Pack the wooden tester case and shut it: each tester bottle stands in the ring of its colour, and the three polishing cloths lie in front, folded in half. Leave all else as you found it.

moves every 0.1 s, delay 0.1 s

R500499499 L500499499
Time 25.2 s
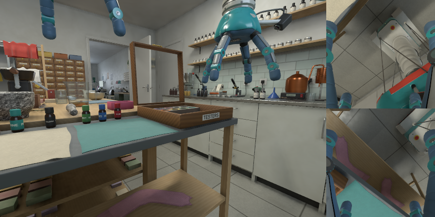C507 R537496332500600500422500437126t500427623i572500623m500572623r428500623e607457322 L471483291500600500578500562126t500573623i573500623m500427623r427500623e419441242 E462508

R501497499 L501497499
R501494499e500497500 L501494499e500497500
R501490500e500493501 L501490499e500493500
R500486499e500489501 L500486499e500489500
R500483499e500486501 L500483499e501486500
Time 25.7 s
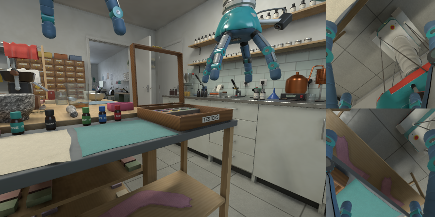C507 R537496332500600500422500437126t500427623i572500623m500572623r428500623e607458322 L471483291500600500578500562126t500573623i573500623m500427623r427500623e419442242 E462508

R500479499e500483500 L501479500e501483500
R501476500e500481501 L501475500e502480499
R501472500e499480501 L501472499e502478498
R500474499e499481501 L500474499e502479498
R500477499e499483501 L500478499e501481499
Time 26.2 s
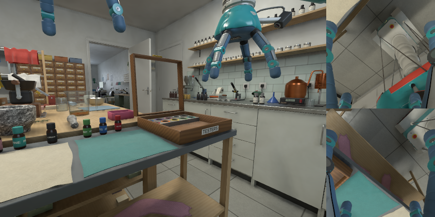C507 R537494332500600500422500437126t500427623i572500623m500572623r428500623e607460323 L471481291500600500578500562126t500573623i573500623m500427623r427500623e420443241 E462508

R500479499e500483501 L500480499e501482499
R500481500e500483500 L501480500e501482500
R500480499e500483501 L501479499e501482500
R501480499e500483501 L500479499e500481499
R501478499e500482500 L500479500e500481499
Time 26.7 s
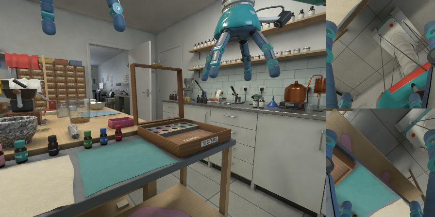C507 R537495332500600500422500437126t500427623i572500623m500572623r428500623e606461324 L471481291500600499578500562126t500573623i573500623m500427623r427500623e420443241 E462508

R500478499e500482500 L500479500e501481500
R500479500e500482501 L501480499e501481500
R500481500e501482500 L501480499e500481500
R500479499e500481500 L500478500e500480500
R500478499e500481500 L500478500e500480500
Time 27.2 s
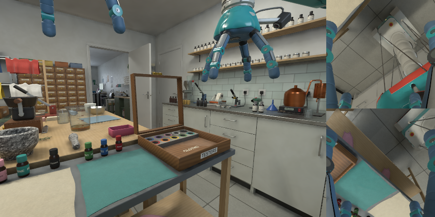C507 R537495332500600500422500438126t500427623i572500623m500572623r428500623e606463324 L471482291500600500578500562126t500573623i573500623m500427623r427500623e421444241 E462508

R501477500e500482501 L501478499e500480500
R501477500e500481501 L501477499e500480500
R500477499e500480500 L500477499e500479500
R500479499e500481500 L500479499e500480500
R501479499e500482501 L500479499e500481500
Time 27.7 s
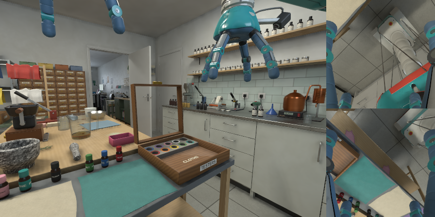C507 R537495332500600500422500437126t500427623i572500623m500572623r428500623e606464325 L471482292500600500578500562126t500573623i573500623m500427623r427500623e421445241 E462508

R501478500e500482501 L501478500e500480500
R500478500e500481501 L501478500e500480500
R500478499e500481501 L500478499e500480500
R500478499e500481501 L500478499e500480500
R500478499e500481501 L501478499e500480500
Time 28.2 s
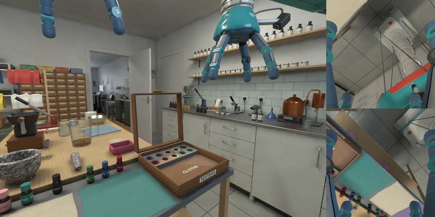C507 R537495332500600500422500437126t500427623i572500623m500572623r428500623e605465325 L471482292500600500578500562126t500573623i573500623m500427623r427500623e421445241 E462508

R501478499e500481501 L501479499e500481501
R501478499e500482501 L501479499e500481501
R500479499e500482501 L500479499e500481500
R500481499e500484501 L500481500e499482500
R501484499e501484500 L500484500e498484501
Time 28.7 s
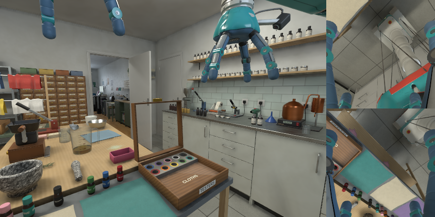C507 R537495332500600500422500438126t500427623i572500623m500572623r428500623e605466326 L471482292500600500578500562126t500573623i573500623m500427623r427500623e421446241 E462508

R501489500e501488500 L501488499e498488501
R500493500 L501492499e499494501
hold
hold
hold
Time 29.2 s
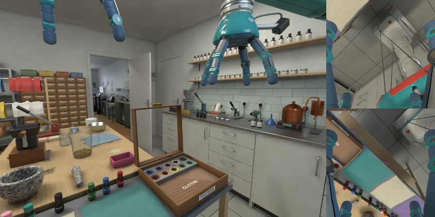C507 R537497332501600500422501437126t500427623i572500623m500572623r428500623e605466326 L471484292500600500578500562126t500573623i573500623m500427623r427500623e420446241 E462508

E512511
R501498499 E538535
E571565
E595588
E603595
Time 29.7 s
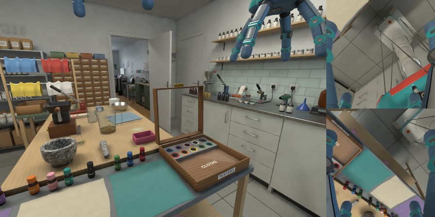C517 R555494323500600500412500453126t500427623i572500623m500572623r428500623e621463304 L483480295500600499588500547126t500573623i573500623m500427623r427500623e424443255 E473517

E590582
E559554
hold
hold
hold
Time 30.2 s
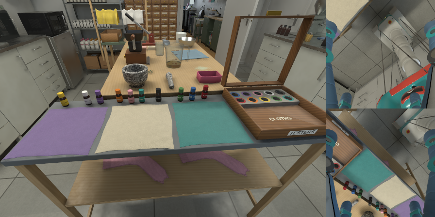C537 R586486297501600500401501488126t500427623i572500623m500572623r428500623e641455255 L509473297500600499599500511126t500573623i573500623m500427623r427500623e439435281 E494537

hold
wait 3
B507500507
B519500519
B532501535
R497500507 B544501549
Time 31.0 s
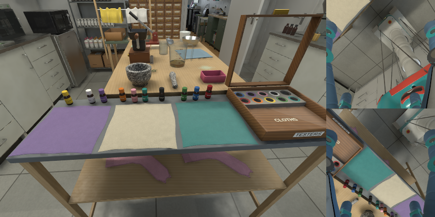C537 R587485296500600501401500489126t500427623i572500623m500572623r428500623e640455256 L509472297500600500599500511126t500573623i573500623m500427623r427500623e439435283 E494537

R497500506 L497501506 B553501558
B558502566
L500498499 B559504565
B556506558
L498499500 B549507546
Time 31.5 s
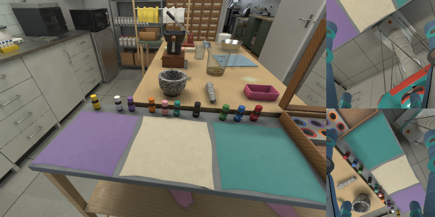C537 R586486296500600500401500489126t500427623i572500623m500572623r428500623e639455262 L509472297500600500599500511126t500573623i573500623m500427623r427500623e437435282 E494537

B539508526
B526509503
R502497492 L503497493
hold
hold
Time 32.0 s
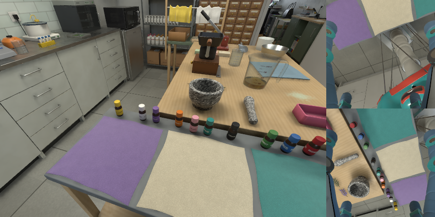C537 R586486296501600499401501489126t500427623i572500623m500572623r428500623e641454252 L509473297500600499599500511126t500573623i573500623m500427623r427500623e440434279 E494537

hold
R498500507
hold
hold
hold
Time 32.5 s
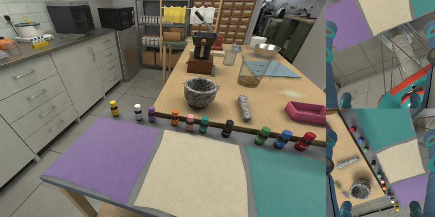C537 R587486296501600499401500489126t500427623i572500623m500572623r428500623e641455253 L509473297500600499599500511126t500573623i573500623m500427623r427500623e440434280 E494537

hold
hold
R500500502 L500500502 B500500500
R500503499e500506501 L500503499e500505500
R500508495e500516503 L500508495e500513501
